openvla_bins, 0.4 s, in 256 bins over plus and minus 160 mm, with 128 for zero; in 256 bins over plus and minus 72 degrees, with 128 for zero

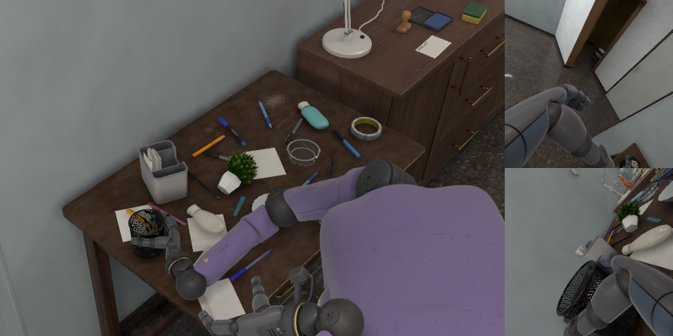R -260 150 1760, -91 -30 27, 40 -53 75, 81, tips 17 -10 104, 26 86 107, 7 86 107. L -32 221 1183, -44 -30 85, 79 -58 21, 83, tips 17 11 104, 26 -92 107, 7 -92 107. Camera 1391, 4 -74 -68

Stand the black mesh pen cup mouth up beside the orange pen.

128 137 136 128 128 128 204 128 128 128 128 128 128 128 128 128 128 128 128 128 128 128 255 128 128 128 128 128 128 128 128 128
